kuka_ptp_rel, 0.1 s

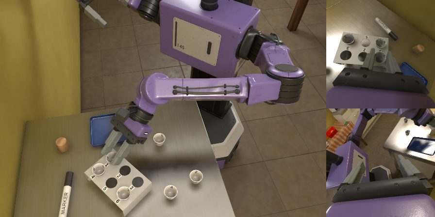R joints 142 72 78 108 133 96 -58, 361 -168 234, -7 85 -53, 97 -7 -23, 94. L joints 116 29 76 87 55 66 38, 683 69 63, 75 -16 -65, -20 -98 0, 34. Torso joints 462. Camera 923 400 737, -52 -36 -78, -56 83 0

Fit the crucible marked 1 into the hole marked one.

L: GRIP(48.9)
